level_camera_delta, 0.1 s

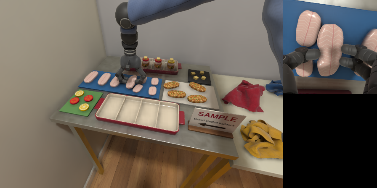R -58 457 616, -1 100 0, -99 -1 17, 40, tips 0 -31 158, 15 32 159, -15 32 159. Base. Head -2 41. Camera 475, 0 66 75, 100 0 0

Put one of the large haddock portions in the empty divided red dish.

R502501499500500499485t500504499i500496500m500496500 B500500500
